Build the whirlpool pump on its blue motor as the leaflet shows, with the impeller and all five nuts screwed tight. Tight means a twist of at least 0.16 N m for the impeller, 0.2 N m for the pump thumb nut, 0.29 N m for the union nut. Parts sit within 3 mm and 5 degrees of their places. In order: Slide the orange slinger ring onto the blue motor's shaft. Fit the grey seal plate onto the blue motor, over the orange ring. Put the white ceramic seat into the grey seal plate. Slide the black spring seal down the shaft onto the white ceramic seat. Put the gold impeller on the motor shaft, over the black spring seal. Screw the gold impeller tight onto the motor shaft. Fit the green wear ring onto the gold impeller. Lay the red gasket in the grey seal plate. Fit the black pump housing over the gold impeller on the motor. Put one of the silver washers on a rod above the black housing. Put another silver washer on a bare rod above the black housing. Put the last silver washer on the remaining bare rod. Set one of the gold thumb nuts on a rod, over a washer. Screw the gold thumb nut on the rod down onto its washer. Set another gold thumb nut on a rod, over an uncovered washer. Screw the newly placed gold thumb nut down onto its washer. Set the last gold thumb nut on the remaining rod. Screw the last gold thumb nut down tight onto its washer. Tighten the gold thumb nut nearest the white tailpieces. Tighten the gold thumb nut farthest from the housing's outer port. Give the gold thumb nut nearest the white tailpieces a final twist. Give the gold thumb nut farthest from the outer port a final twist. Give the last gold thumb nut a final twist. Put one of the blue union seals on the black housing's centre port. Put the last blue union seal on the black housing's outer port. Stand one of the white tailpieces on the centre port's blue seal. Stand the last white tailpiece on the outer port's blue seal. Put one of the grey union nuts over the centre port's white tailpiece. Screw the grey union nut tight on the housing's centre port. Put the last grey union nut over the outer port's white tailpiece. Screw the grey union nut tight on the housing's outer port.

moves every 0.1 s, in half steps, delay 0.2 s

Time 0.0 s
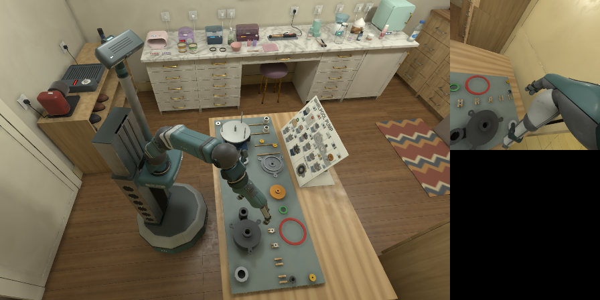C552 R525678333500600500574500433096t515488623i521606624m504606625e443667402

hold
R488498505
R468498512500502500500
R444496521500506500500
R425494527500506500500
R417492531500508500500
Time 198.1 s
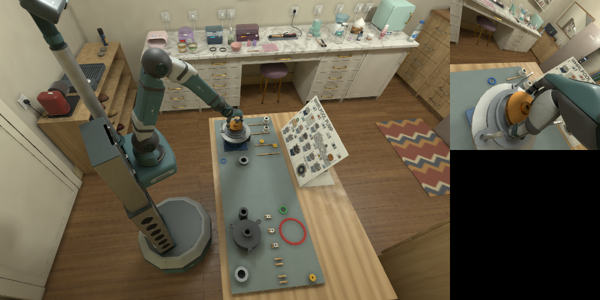C552 R515720475500600499585501552049t513503624i515590625m506545574e444600427

Rt507494500i497505500
Rt505495500i499504500
Rt500497500i501503500
Rt498499500i503501500
Rt497500500i503500500
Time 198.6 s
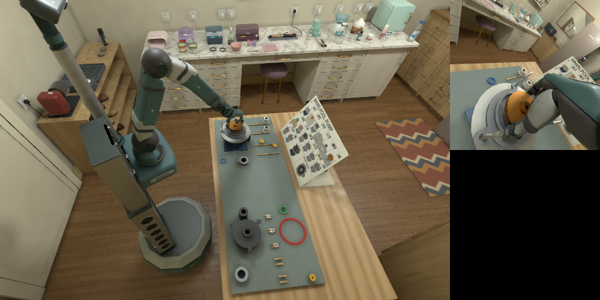C552 R515720475499600499586501552056t519499625i512594626m506545574e444600427

Rt501500500i499500500
R500500500t499500500i500501500m500499500
Rt499500500
Rt498498500i502502500
Ri501502499
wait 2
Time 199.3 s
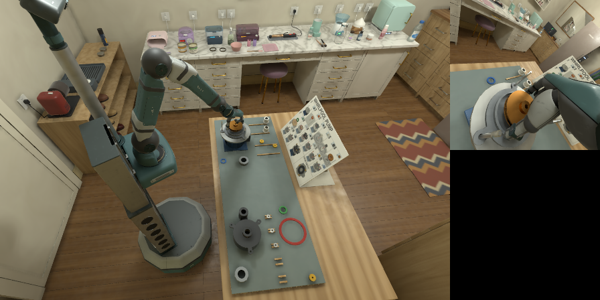C552 R515720474499600499586501551059t516496625i515597626m506544574e444600427

Ri500501500
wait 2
Ri500498500
Rt500504500i500495500
Ri500495500
Ri500495500
Rt500503499i500495500
Ri500495500
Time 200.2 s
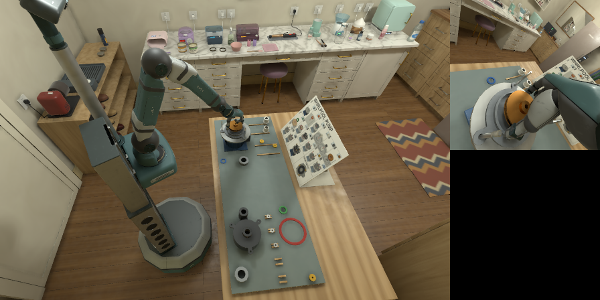C552 R515720474499600499586501551055t516499625i515593625m506544574e444600427

Rt500504500i500501500
Rt500503500i500497500
Rt500508501i500491501m500500498
Rt500512501i501485501m500500497
Rt500513501i501484501m500500497
Ri501485500m500500497
Rt500513500m500500497
Rm500500497
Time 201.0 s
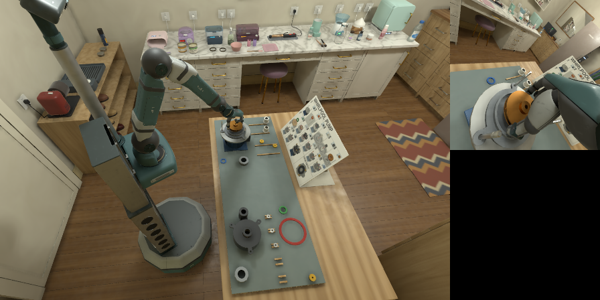C552 R516720474499600499586501551050t515502625i515590626m506544572e444600427

Rm500500497
hold
Rt501513500m500500497
hold
Rm500500497
hold
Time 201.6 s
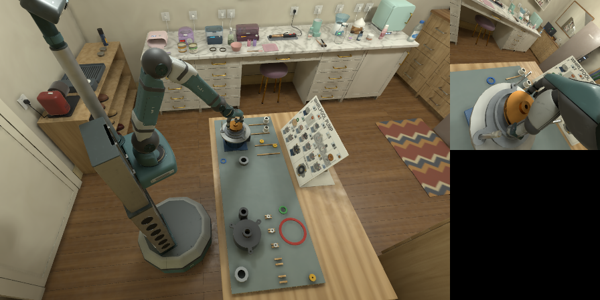C552 R516720474499600499586501551050t515502624i515590626m506544566e444600427

hold
Rm500501499
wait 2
Ri500488500m500500501
Rt500499500i500501500m500499502
Rt500495500i501505500m500499503
Rt496496500i505504500m500500503
Rt489498500i510501500
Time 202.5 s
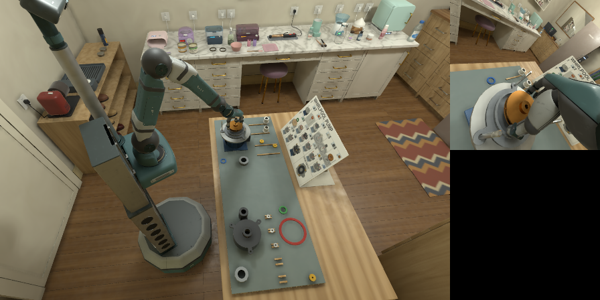C552 R515720474499600499586501551051t515502624i515591625m506544564e444600427

Rt485502500i515498500m500500502
Rt486503499i514497500m500500502
Rt492507500i507494500
Rt500513501i500488500
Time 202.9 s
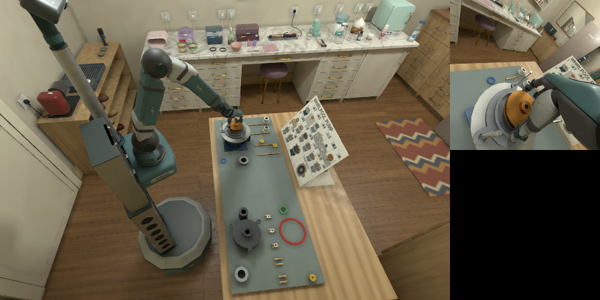C552 R515720474499600499586501551055t503499624i528593626m506544567e444600427

Rt505518502i496483500m500500501
Rt510516502i495485499
Ri494486500m500500501
Rt511514501i493486499
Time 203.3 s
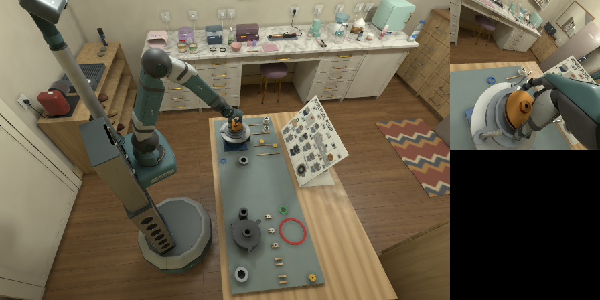C552 R515720474499600499586501551046t500505624i532587626m506544569e444600427

Rt512514501i491487499
Rt513514500i490487499
Rt513514500i489487499
Rt514515500i489486500m500500501
Rt514515500i489486500
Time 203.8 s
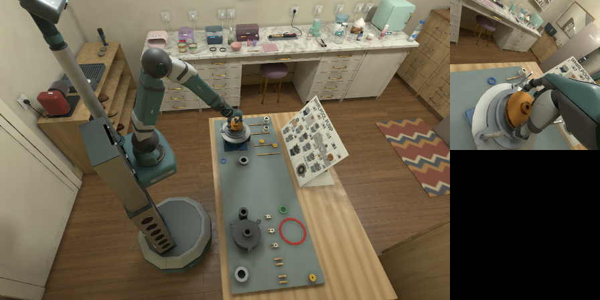C552 R515720475499600499585501552047t505504624i527587626m506544569e444600427

Rt513516500i490485500
R509500486t507515500i493486500
Rt501506500i494493500
Rt500496500i494503500
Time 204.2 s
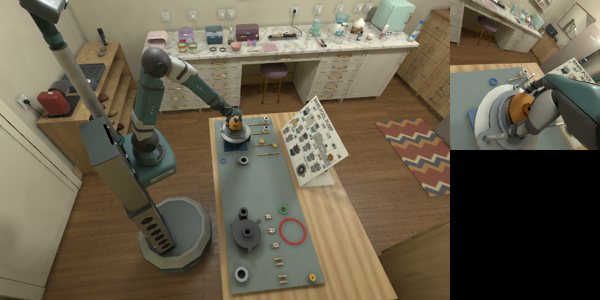C552 R514720476500600499585501553046t517505625i519588626m506544570e444600428

Rt500492500i494507499
Rt497493500
R502500496t497496500i501503500
Rt496499500i502501500
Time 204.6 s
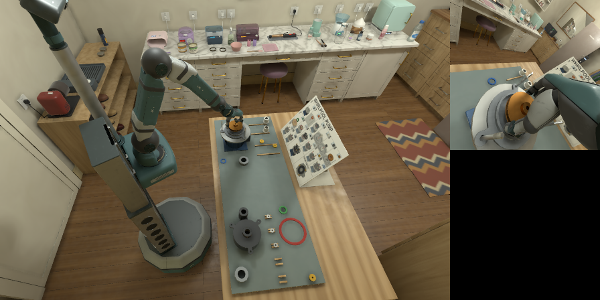C552 R515720475499600499586501552052t521501625i513592626m506544570e444600427

Ri503500500
Rt501500500i499500500
Rt499500500i500501500m500499503
Ri501501500m500499504
